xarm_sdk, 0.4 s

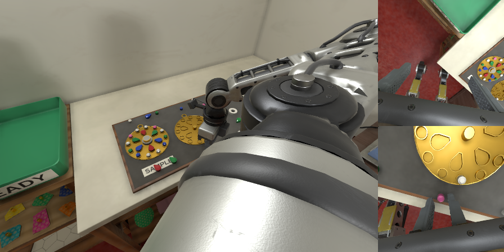R 189 -403 817, 0 0 -100, 0 -100 0, 26. L 462 -12 1089, 0 0 -100, 0 -100 0, 110. Base. Head -60 45. Camera 81 -70 1253, 35 -61 -71, -87 -50 0
right.set_servo_cartesian([188.8, -403.2, 816.9, -179.9, 0.1, 0.0])
right.set_gripper_position(204)
left.set_servo_cartesian([462.4, -12.4, 1089.0, 180.0, 0.0, 0.0])
left.set_gripper_position(850)
base.move(0.0, 0.0, 0.0)
head.move(-60.0, 45.1)

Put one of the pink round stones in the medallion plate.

right.set_servo_cartesian([188.9, -403.7, 806.9, -180.0, 0.0, -0.1])
left.set_servo_cartesian([462.5, -12.5, 1088.9, 180.0, 0.0, 0.0])
head.move(-59.9, 45.1)
